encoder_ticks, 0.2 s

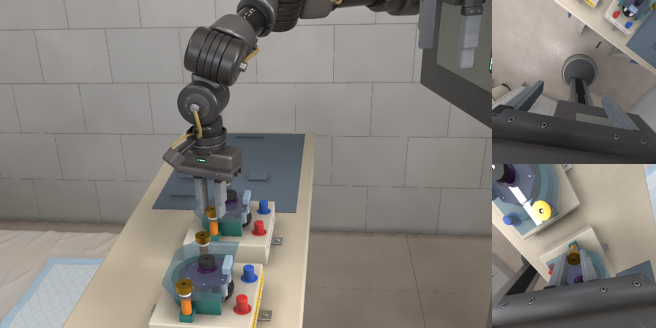R joints 95 -10 -115 52 -72 19 -81, 603 2 108, 0 0 -100, 82 -57 0, 23. L joints 144 27 -83 144 -59 51 -135, 256 142 403, 0 0 -100, 0 -100 0, 110. Torso joints 828. Base. Camera 684 932 623, -14 -90 -42, -98 18 -4
3130,1930,745,2643,1223,2266,1132,23,3682,2355,1105,3685,1374,2626,512,110,828,0,0,2048

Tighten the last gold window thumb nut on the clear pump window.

3119,1927,765,2621,1204,2251,1435,0,3681,2355,1104,3686,1374,2624,512,110,829,0,0,2048
